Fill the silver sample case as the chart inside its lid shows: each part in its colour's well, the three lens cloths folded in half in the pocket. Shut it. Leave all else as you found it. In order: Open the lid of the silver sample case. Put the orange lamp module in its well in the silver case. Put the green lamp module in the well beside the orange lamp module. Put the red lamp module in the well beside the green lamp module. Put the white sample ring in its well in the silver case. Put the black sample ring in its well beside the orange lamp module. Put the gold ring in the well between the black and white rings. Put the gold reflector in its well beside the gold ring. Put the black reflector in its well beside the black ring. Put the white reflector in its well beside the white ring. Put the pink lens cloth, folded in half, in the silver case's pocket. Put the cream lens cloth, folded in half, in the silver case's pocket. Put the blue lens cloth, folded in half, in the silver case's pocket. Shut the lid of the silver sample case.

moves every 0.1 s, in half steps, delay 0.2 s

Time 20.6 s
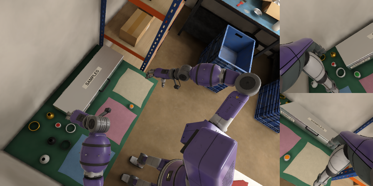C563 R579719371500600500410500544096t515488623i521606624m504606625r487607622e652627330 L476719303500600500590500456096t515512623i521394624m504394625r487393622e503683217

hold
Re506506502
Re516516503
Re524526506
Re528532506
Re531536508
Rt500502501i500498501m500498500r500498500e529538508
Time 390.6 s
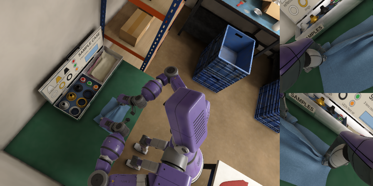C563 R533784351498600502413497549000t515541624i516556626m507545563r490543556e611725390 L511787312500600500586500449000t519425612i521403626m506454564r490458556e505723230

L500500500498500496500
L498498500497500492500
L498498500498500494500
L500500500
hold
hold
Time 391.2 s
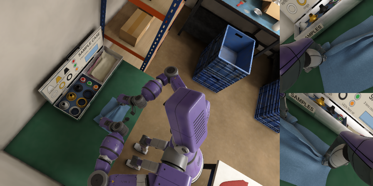C563 R533784351498600502413497549000t515541624i516556626m507545563r490543556e611725390 L511786312504600498586496448000t519425612i521403626m506454564r490458556e505722230

Lt500508503i500502500
hold
Lt500508504
Lt499509504i500503500
Lt498509504
Lt498509504
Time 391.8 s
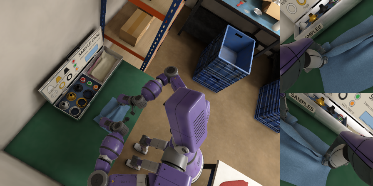C563 R533784351498600502413497549000t515541624i516556626m507545563r490543556e611725390 L511786312503600498586496449000t519432615i521404626m506455564r490458556e505722230

Lt497510503
Lt497510503
Lt497510503
Lt498510503
Lt498510502
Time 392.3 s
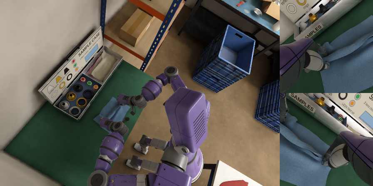C563 R533784351498600502413497549000t515541624i516556626m507545563r490543556e611725390 L511786312503600498586496449002t516447620i521406625m506455564r490458556e505722230

Lt498510502
Lt498511502
L498502496500498502500
L498502494502496504500
L498504494502494506500
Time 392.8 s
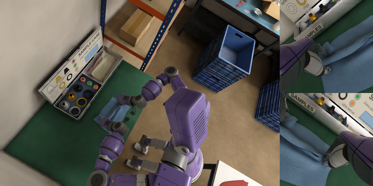C563 R533784351498600502413497549000t515541624i516556626m507545563r490543556e611725390 L511786312503600498586496449017t513462624i521406625m506455564r490458556e505723230

L500504494502494506500
L500502496
Lt500502500
Lt500502499
Lt499504499
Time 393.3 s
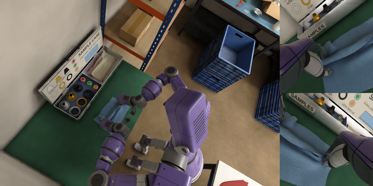C563 R533784351498600502413497549000t515541624i516556626m507545563r490543556e611725390 L511787311499600500588501452018t514464624i521407626m506455564r490458556e506724229

Lt498509500
Lt497518501
Lt495527501
Lt495526501
Lt496520500
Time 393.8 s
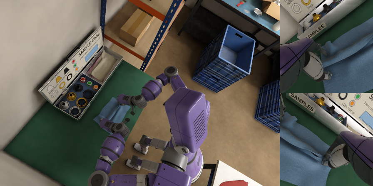C563 R533784351498600502413497549000t515541624i516556626m507545563r490543556e611725390 L510787311499600500588501452033t511479624i521407626m506455564r490458556e506724229

Lt497514499
hold
hold
hold
hold
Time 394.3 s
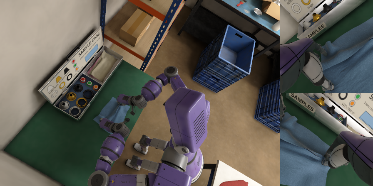C563 R533784351498600502413497549000t515541624i516556626m507545563r490543556e611725390 L510787311499600500588500452054t507499624i521406626m506455564r490458556e506724229

L500498500
L500494500
L500486500
L500482500500502500500
L500480500
L502484500
